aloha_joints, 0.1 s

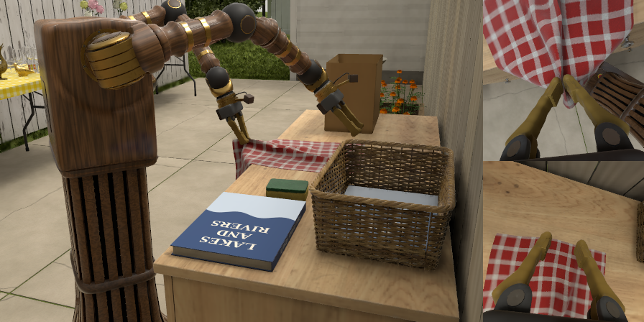R joints 108 -10 7 52 121 46 97, 700 -215 916, 46 -48 -75, -72 -69 0, 41. L joints 108 18 47 109 70 33 56, 463 34 852, 28 -29 -91, -72 -69 0, 2. Torso joints 390. Camera -156 -1282 1279, 40 86 -32, 90 -43 -3
[1.893, 0.318, 0.819, 1.905, 1.216, 0.574, 0.981, 0.02, 1.878, -0.180, 0.123, 0.904, 2.114, 0.800, 1.697, 0.41, 0.390]

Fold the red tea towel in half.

[1.893, 0.319, 0.819, 1.905, 1.216, 0.575, 0.981, 0.05, 1.873, -0.185, 0.116, 0.907, 2.106, 0.793, 1.706, 0.41, 0.390]
